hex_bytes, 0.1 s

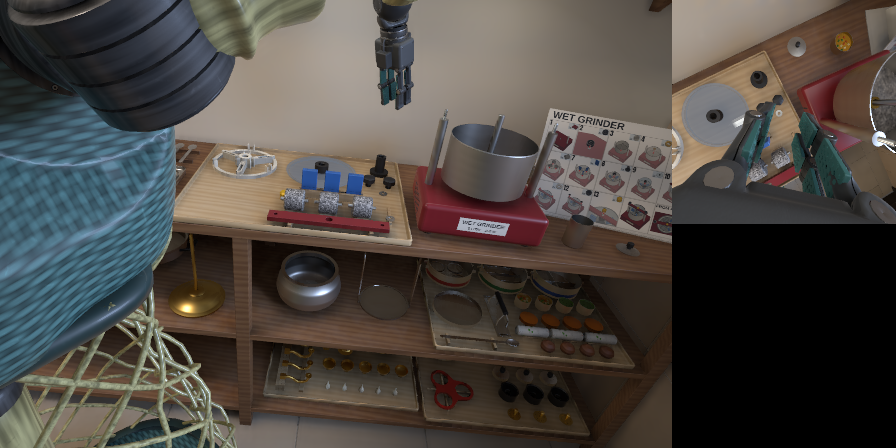R 184 295 1090, 22 96 17, 69 -3 -72, 34. Base. Camera 581, 5 54 84, 100 -10 0

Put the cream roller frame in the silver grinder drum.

75F70684F7FA7B0831B19800800800
